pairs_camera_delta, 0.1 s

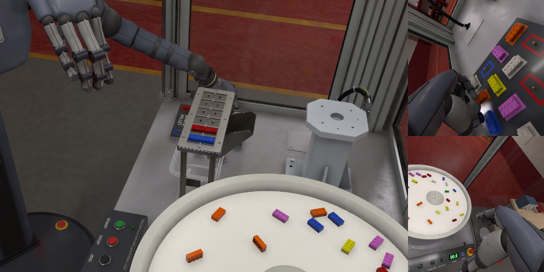R -172 -106 666, -6 78 62, 68 49 -55, 96, tips 15 -12 123, 21 106 124, 4 106 125, -13 107 122, -28 104 102. L 73 -92 1688, 0 55 84, -98 -16 11, 0, tips 18 -35 106, 19 -57 108, 6 -44 74, -10 -40 66, -21 -39 59. Base. Camera 1721, 6 -78 -62

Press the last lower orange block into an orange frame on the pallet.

R: position x=+0 y=+0 z=+0 | L: position x=-1 y=+4 z=+3 rotation rx=-0.1 ry=+0.1 rz=-0.1 thumb thumb_x=+0 thumb_y=-3 thumb_z=+0 index index_x=+0 index_y=+0 index_z=+0 middle middle_x=+0 middle_y=+0 middle_z=+0 ring ring_x=+0 ring_y=+0 ring_z=+0 little little_x=+0 little_y=+0 little_z=+0 | base forward=+0 left=+0 turn_left=+0.0
